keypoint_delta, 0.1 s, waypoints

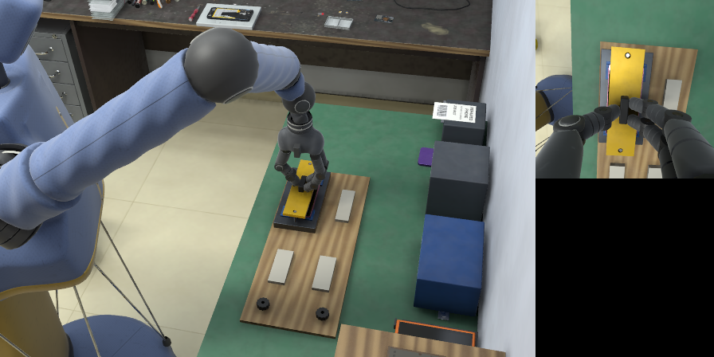R 22 1233 1335, 2 100 3, 97 -1 -23, 10, tips 0 -18 176, 15 15 178, -15 14 178. Camera 2140, -4 68 74, 100 5 0

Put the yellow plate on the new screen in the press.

R501505501508501496488501500t500505498i500494498m500495498
